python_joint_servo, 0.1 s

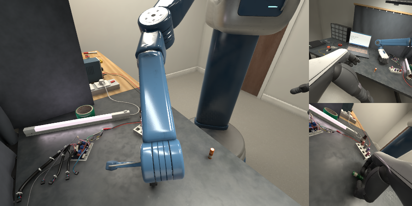R joints 60 23 -81 39 80 -106 -170, 716 -360 -2, -4 -1 -100, -99 -13 4, 15, tips 24 41 155, 25 93 157, 9 62 105, -14 57 94, -31 55 85. L joints -9 41 -12 131 58 -49 36, 510 118 226, -8 -73 -68, -99 16 -5, 136, tips 21 15 175, 30 -148 177, 6 -149 178, -18 -150 173, -40 -147 146. Torso joints 493. Camera 1051 -296 515, -82 -16 -56, -20 98 1
right.servo_j([1.041, 0.399, -1.409, 0.683, 1.398, -1.842, -2.974])
right.gripper.move(0.015)
right.move_thumb(0.024, 0.041, 0.155)
right.move_index(0.025, 0.093, 0.157)
right.move_middle(0.009, 0.062, 0.105)
right.move_ring(-0.014, 0.057, 0.094)
right.move_little(-0.031, 0.055, 0.085)
left.servo_j([-0.165, 0.714, -0.209, 2.292, 1.014, -0.858, 0.636])
left.gripper.move(0.136)
left.move_thumb(0.021, 0.015, 0.175)
left.move_index(0.030, -0.148, 0.177)
left.move_middle(0.006, -0.149, 0.178)
left.move_ring(-0.018, -0.150, 0.173)
left.move_little(-0.040, -0.147, 0.146)
torso.move(0.493)

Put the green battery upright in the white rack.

right.servo_j([1.040, 0.394, -1.409, 0.672, 1.396, -1.840, -2.980])
right.gripper.move(0.016)
right.move_thumb(0.024, 0.040, 0.155)
right.move_index(0.024, 0.093, 0.157)
right.move_middle(0.008, 0.062, 0.105)
right.move_little(-0.030, 0.055, 0.085)
left.servo_j([-0.164, 0.714, -0.209, 2.292, 1.014, -0.858, 0.636])
